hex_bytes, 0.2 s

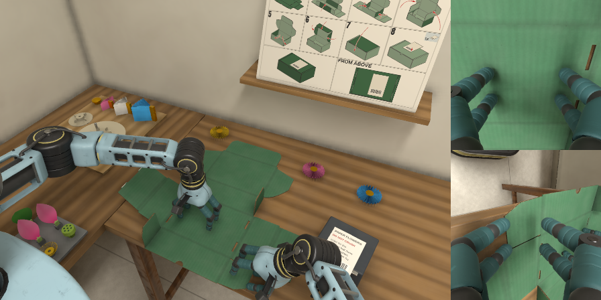R 28 716 389, -54 79 29, -70 -62 37, 35, tips 18 -26 131, 19 25 131, -19 25 131, -19 -26 131. L -96 732 566, 0 100 0, -89 0 46, 74, tips 19 45 131, 19 -45 131, -19 -45 132, -19 45 131. Base. Camera 1509, -2 66 75, 100 3 0

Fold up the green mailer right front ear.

800835816800800800AF18008008008008008008008008008008008008008008008008008005D88008008008008008008007F37F58007F4806800800800
